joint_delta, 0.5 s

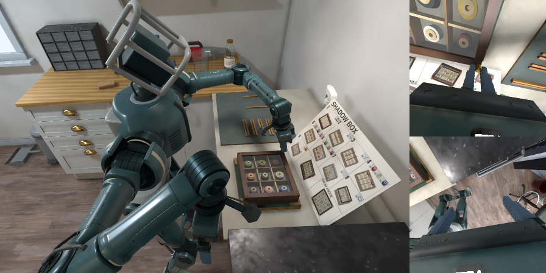R joints 169 79 -134 117 -63 115 -142, 300 -379 309, 0 1 -100, 0 -100 -1, 110. L joints 86 34 -88 95 75 -86 73, 525 139 96, 21 3 -98, -19 98 -1, 14. Torso joints 441. Base. Camera 357 -636 834, -16 73 -67, 98 17 -5

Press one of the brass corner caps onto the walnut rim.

L501498502498502497499486 B500500500
